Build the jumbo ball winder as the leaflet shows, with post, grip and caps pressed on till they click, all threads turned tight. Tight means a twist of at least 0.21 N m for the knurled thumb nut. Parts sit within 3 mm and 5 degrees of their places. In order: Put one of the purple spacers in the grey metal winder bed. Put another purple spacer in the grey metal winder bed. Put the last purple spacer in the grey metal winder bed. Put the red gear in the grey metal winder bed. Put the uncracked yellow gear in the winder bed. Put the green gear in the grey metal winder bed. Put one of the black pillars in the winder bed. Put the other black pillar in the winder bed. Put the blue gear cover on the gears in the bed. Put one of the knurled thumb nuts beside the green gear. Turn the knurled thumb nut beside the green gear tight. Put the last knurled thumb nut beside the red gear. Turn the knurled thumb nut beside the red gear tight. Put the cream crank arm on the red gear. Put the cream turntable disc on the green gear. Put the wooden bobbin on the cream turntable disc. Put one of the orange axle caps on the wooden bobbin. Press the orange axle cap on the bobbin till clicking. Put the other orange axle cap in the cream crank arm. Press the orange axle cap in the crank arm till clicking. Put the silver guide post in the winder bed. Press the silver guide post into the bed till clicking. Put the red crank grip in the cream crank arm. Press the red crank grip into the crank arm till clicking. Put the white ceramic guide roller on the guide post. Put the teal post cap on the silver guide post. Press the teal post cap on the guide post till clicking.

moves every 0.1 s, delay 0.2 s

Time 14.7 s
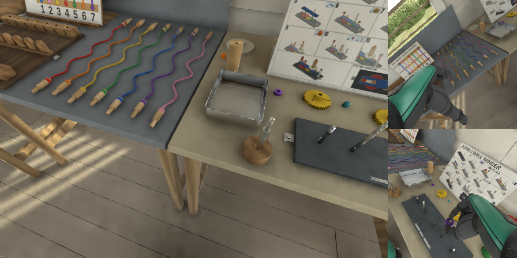C553 R617540290465593493481500598008t515529624i516561626m507544567r490541560l478540554e622520193 L387512299509600496457501410096t515512623i521394624m504394625r487393622l472396602e371524224 E500534

R500533500
R500534500
R499534499
R499534499
R500534499
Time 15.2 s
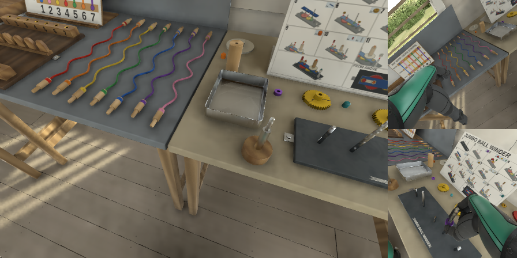C553 R617556291464593493481500598008t516529624i516561626m507544567r490541560l478540554e621521190 L387512299509600496457501410096t515512623i521394624m504394625r487393622l472396602e371524224 E500534

R500533500
R500530500t501506499i501494498l501500500
R500526500i501493498r500500499
R500523499i500494498
R500519499t500505499i500495499e501505501
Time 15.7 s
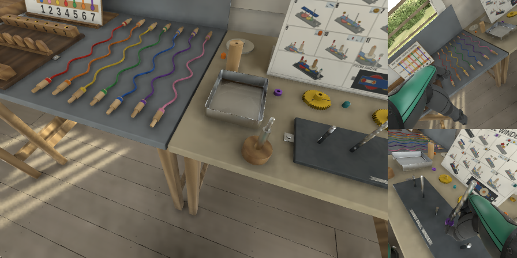C553 R616572291464593493481500598008t516529625i516560626m507544567r490541560l478540555e621521189 L387512299509600496457501410096t515512623i521394624m504394625r487393622l472396602e371524224 E500534

R500515500
R500511500r500500501
R500508500
hold
hold
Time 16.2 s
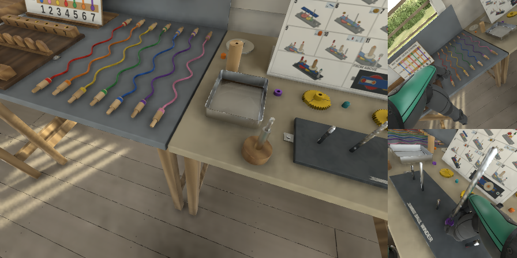C553 R616580291464593494481499598008t516529625i515561626m507544567r490541560l479540554e622523190 L387512299509600496457501410096t515512623i521394624m504394625r487393622l472396602e371524224 E500534

hold
Rt500502499i500497499
Rt500501500i500500501
Rt500499500i500501500
Rt500498500i500502500
Rt500498500i500503499
Rt500497500i499503500
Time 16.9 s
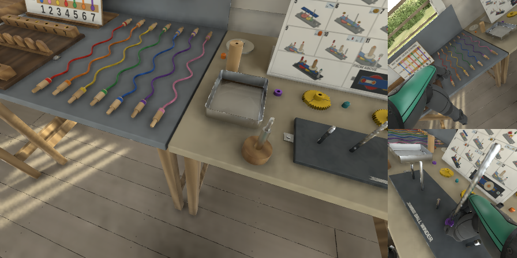C553 R616581291464593494481499598010t516528625i515561627m507544568r490541561l479540555e622523190 L387512299509600496457501410096t515512623i521394624m504394625r487393622l472396602e371524224 E500534

Rt499491500i499511499m500500502r500500502l500500502
Rt499490500i500508500m500499504r500499503
Rt499491499i500507499r500498503
Rt499494500i500501500m499499503r500499503l500500502
R500493500t499496500m499500502
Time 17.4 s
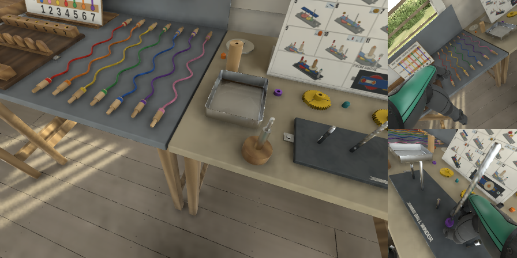C553 R616581291464593494481499598022t516520624i515571626m507544570r490541563l478540556e622523190 L387512299509600496457501410096t515512623i521394624m504394625r487393622l472396602e371524224 E500534

R500479500i500499500m500500502r500500502
R500463500500499500500t500503500i500498500m500501502r500500501l501499502
R500452500t501509499i501494499m500501500r500500499l501499500
R500447500500498500500t500506500i500501500m500500501r500500501l501499501
R500445500t500504500i500498500m499500500r500501500
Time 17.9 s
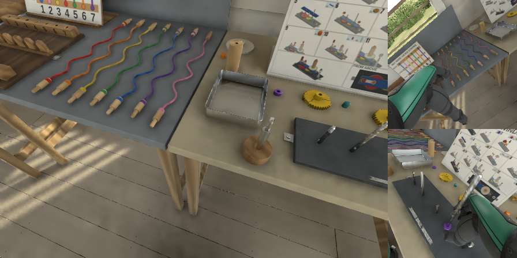C553 R616571291465593493480500598025t515517624i515571625m506543574r490540566l478540559e621522190 L387512299509600496457501410096t515512623i521394624m504394625r487393622l472396602e371524224 E500534

R499444500500498500500t499500500i499503500m500500501r500500501l500500501
R500444500t500499500
R496446502
R492448505500499500500e508501520
R480458511500498500500
